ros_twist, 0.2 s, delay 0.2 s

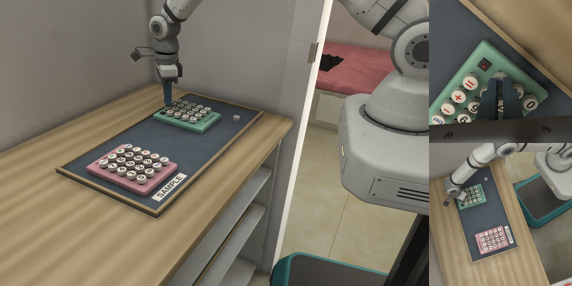R 672 -122 60, -1 1 -100, 54 -84 -1, 6. Base. Camera 278 765 482, 22 -83 -51, -96 -28 4

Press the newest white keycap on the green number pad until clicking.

twist: {linear: {x: -0.002, y: 0.000, z: -0.053}, angular: {x: 0.00, y: 0.00, z: 0.00}}
gripper: {position: 0.008}
cmd_vel: {linear: {x: 0.000, y: 0.000}, angular: {z: 0.00}}
